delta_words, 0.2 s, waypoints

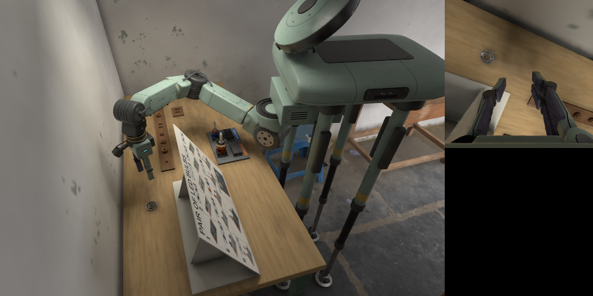R -286 686 682, 0 100 0, -60 0 80, 49. Base. Camera 1657, -2 65 76, 100 3 0

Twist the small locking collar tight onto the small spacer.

R right 3 up 2 near 12 ccw 3 B500500500
